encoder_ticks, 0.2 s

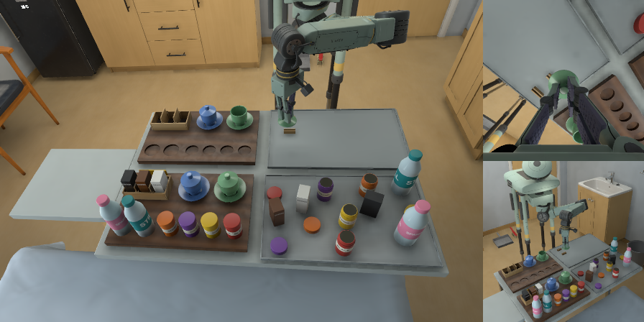R joints -50 109 74 105 67 100 -112, 678 -47 126, 0 0 -100, 80 -60 0, 14. Torso joints 553. Base. Camera 1445 16 804, -63 -19 -76, -18 98 -10
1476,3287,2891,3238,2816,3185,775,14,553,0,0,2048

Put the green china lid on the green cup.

1538,3309,2883,3250,2788,3177,696,9,554,0,0,2048
